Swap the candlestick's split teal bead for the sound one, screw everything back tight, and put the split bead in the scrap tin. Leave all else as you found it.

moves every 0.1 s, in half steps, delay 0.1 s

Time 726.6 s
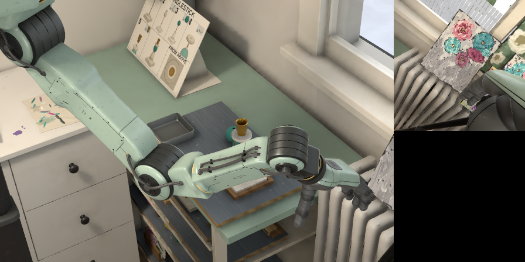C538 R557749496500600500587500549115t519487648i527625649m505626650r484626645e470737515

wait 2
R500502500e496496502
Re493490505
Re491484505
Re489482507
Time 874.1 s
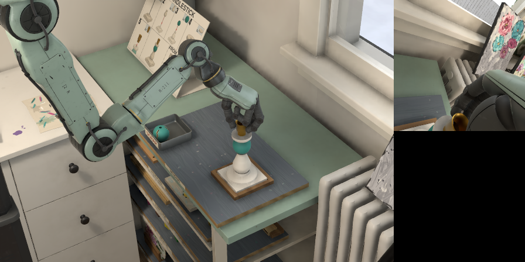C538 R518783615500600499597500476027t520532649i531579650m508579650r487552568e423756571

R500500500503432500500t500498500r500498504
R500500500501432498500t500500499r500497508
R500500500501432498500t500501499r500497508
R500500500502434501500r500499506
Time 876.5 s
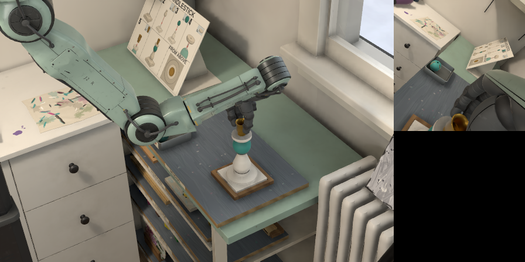C538 R518783615500600500453500588025t519533649i531577650m508576650r487548579e455743570

R500502500500544500500t501508498i500498499m500497498
R501502498500574500500t502517496i499497498m500494497r500500497
R498500499500586500500t502522495i499494498m499492497r500500496
R497500500501588498500t503520495i499493498
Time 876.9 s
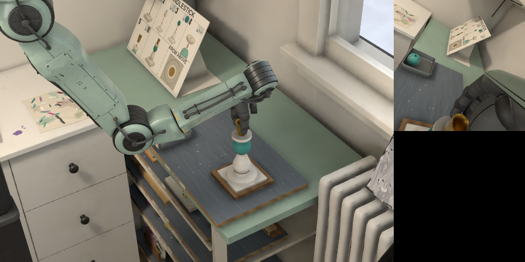C538 R518783615500600499491501600023t519534648i531575650m508575650r487548578e448748567

R497500500501586498500t503518495m500491497r500500497
R499500502501580498500r500500497
R499500502500576500500r500500497
R499500502498574499500r500501497
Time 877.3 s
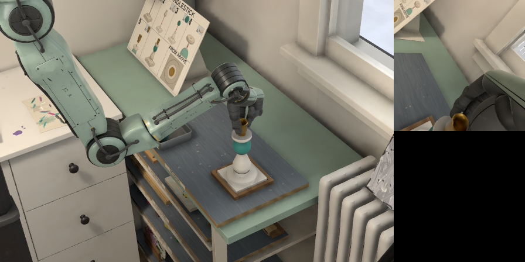C538 R518783615499600500546500589022t519535649i531575650m508576650r487549574e431755564

R498500503498572499500r500501497
R498500503500568497500
R499500502500566497500r500501497
R499500502500568500500
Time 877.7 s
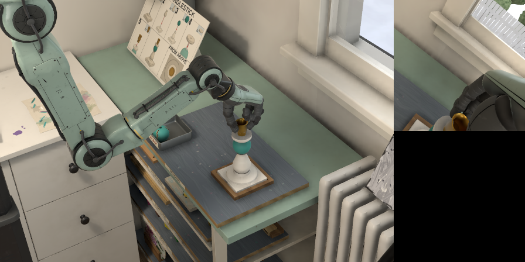C538 R518783615500600500588500547022t519535648i531575650m508576650r487550570e421757564

R499500502500568500500
R499500502498566499500i498492497r499502499
R500500503497566500500
R500500503499566502500
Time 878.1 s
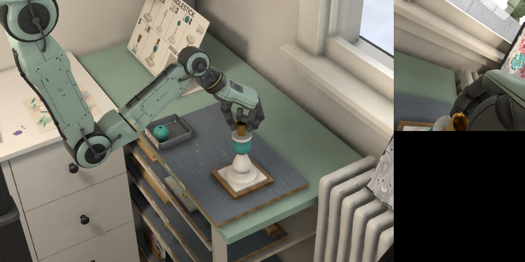C538 R518783615500600501600500498022t519535648i531576650m508576650r486551568e419757567

R500500503499562502500
R499500502497554500500
R499500502497546500500
R499498502500540500500
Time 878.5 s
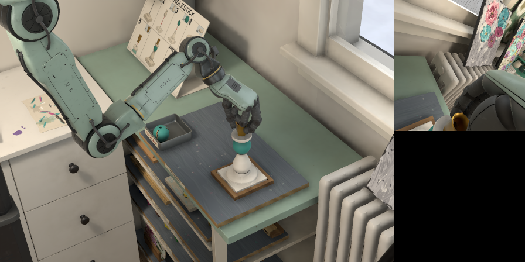C538 R518783615500600500589500455022t518535648i531576649m508576650r486552568e424755573

R499498502500532500500t505517495m499490496
R499500502499520502500
R499498502499508502500
R500498500
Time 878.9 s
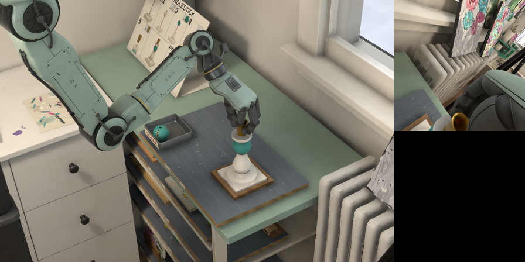C538 R518783615500600500579500439022t518535648i531576649m508576650r486552568e428753578

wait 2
R500498500500502500500
Rt504514497i499493498m500492497
R500498500500500500500t502505499i499497499m500497499
R500498500500498500500t500499500i500501500m500501500
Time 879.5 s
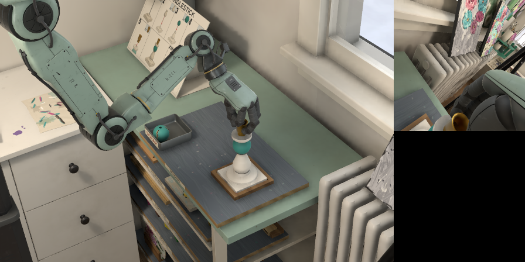C538 R518783615500600500579500438022t518535648i531576649m508576650r486552568e429753578

R499498502500498500500
R499498502500498500500i500501500m500501500
R500498500500496500500t500499500i500501500
R500496500500496500500t500497500i500502500m500502500
